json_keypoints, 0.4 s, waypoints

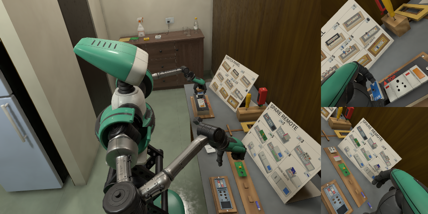R 412 -252 317, 1 0 -100, 91 41 1, 66, tips 16 6 125, 23 87 126, 6 87 126, -10 40 66, -21 39 60. L 426 590 111, 2 1 -100, -100 -1 -2, 24, tips 15 -20 124, 14 -73 125, 7 -45 62, -10 -43 56, -22 -42 50. Base. Camera 213 -852 993, -6 83 -56, 99 0 -10
{"right": {"points": [410.8, -252.0, 436.5, 372.3, -269.7, 316.3, 450.8, -234.3, 316.8], "thumb": [15.7, 5.8, 124.6], "index": [23.4, 87.0, 125.7], "middle": [6.5, 86.8, 125.7], "ring": [-9.7, 40.4, 65.8], "little": [-21.2, 39.0, 59.5]}, "left": {"points": [424.3, 589.0, 230.7, 404.2, 589.6, 110.3, 448.6, 589.9, 111.1], "thumb": [14.8, -19.7, 124.2], "index": [14.0, -73.3, 125.1], "middle": [6.7, -44.9, 62.5], "ring": [-10.0, -43.0, 55.8], "little": [-22.0, -42.0, 50.4]}, "base": [0.0, 0.0, 0.000]}

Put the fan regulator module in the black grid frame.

{"right": {"points": [411.2, -252.0, 436.4, 372.6, -269.9, 316.1, 451.3, -234.3, 316.6], "thumb": [16.2, 5.9, 124.6], "index": [23.3, 87.4, 125.7], "middle": [6.4, 87.0, 125.7], "ring": [-9.8, 40.3, 65.5], "little": [-21.0, 39.0, 59.6]}, "left": {"points": [421.0, 593.6, 224.1, 407.8, 594.5, 103.9, 437.3, 594.7, 104.3], "thumb": [16.9, -48.4, 116.1], "index": [18.5, -45.4, 117.1], "middle": [6.7, -44.9, 62.4], "ring": [-10.1, -43.2, 55.8], "little": [-21.7, -42.0, 50.3]}, "base": [0.0, 0.1, 0.000]}
